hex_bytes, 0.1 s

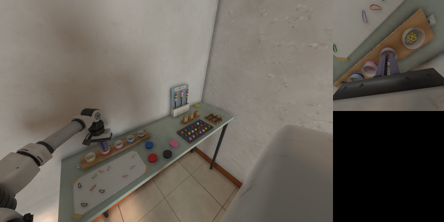R -356 509 442, 0 100 -1, -98 0 -19, 9. Base. Camera 551, 0 51 86, 100 0 0

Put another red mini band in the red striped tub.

7FC7FA831800800800F27800800800
